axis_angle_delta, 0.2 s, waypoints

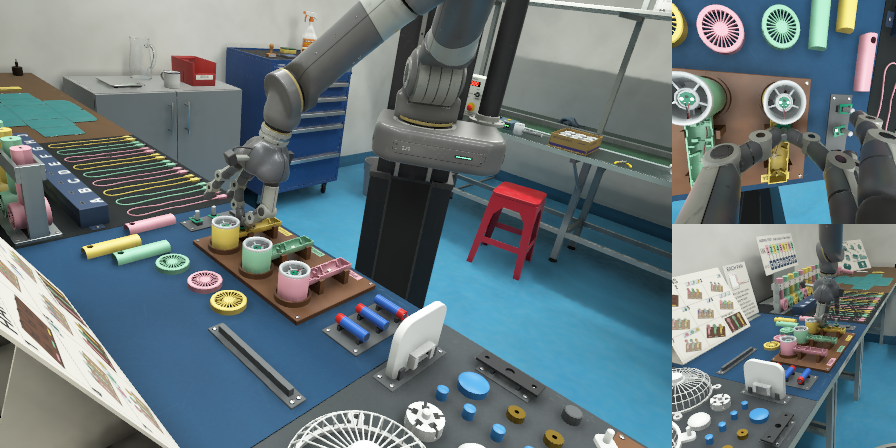R 319 -338 72, 1 -27 -96, -58 -79 21, 4, tips 0 -15 175, 30 95 177, 0 12 177, -30 96 176. Base. Camera 1206 -51 502, -90 -10 -42, -16 98 12

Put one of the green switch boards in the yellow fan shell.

position: 0.0 0.2 -0.3; rotation: 0.98 0.19 0.01 3.4; gripper: 0.0; thumb: 0.0 1.2 -0.5; index: 0.0 0.0 0.0; middle: 0.0 -2.1 -1.0; ring: 0.0 0.0 0.0
base: 0.0 0.0 0.0
